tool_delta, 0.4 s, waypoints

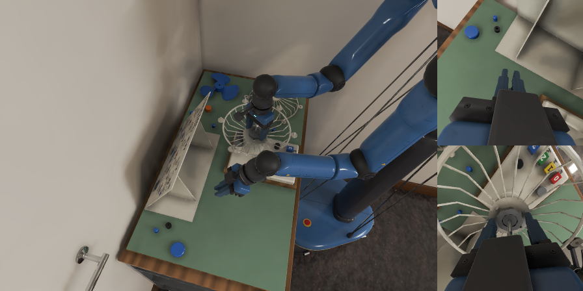R 142 796 614, 0 100 1, 63 0 -78, 63. L 4 859 398, -64 76 -5, -8 0 100, 12. Base. Camera 1806, 0 82 57, 100 0 0

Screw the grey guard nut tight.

R500499499500499435500 L500500500 B500500500
